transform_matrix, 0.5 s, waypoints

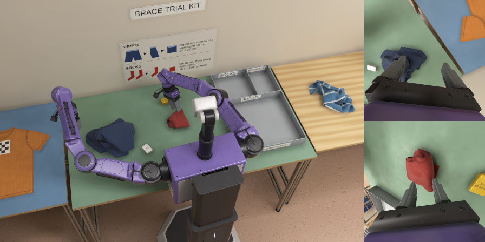R 535 -14 82, -38 -17 -91, 83 37 -41, 41. L 493 550 222, 0 0 -100, 82 58 0, 92. Base. Camera -767 381 1770, 57 -19 -80, -30 -95 1
right matrix: -0.406 0.833 -0.376 0.535 0.914 0.370 -0.166 -0.014 0.001 -0.411 -0.912 0.082; gripper: 0.041
left matrix: -0.577 0.817 -0.001 0.493 0.817 0.577 0.000 0.550 0.000 -0.001 -1.000 0.222; gripper: 0.092
base: 0.000 0.000 0.000

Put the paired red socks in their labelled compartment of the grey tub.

right matrix: -0.357 0.903 -0.240 0.523 0.934 0.342 -0.103 -0.019 -0.011 -0.261 -0.965 0.105; gripper: 0.070
